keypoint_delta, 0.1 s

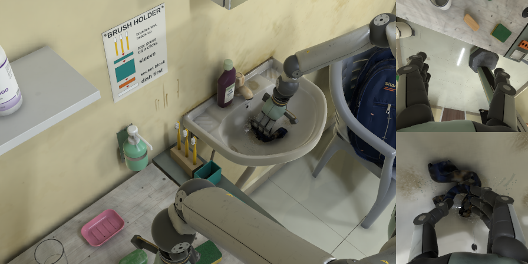R 277 1245 1137, -15 98 12, -66 -1 -75, 33, tips 0 -26 145, 23 25 146, 0 25 147, -23 26 146. L -31 921 383, 0 100 0, 53 0 85, 126, tips 0 76 145, 23 -74 147, 0 -74 147, -23 -74 147. Base. Camera 1259, 1 75 66, 100 -1 0

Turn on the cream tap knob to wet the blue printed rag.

R497505501509502491511503501t500501500i500499499m500498499r500499500 L500500500 B500500500
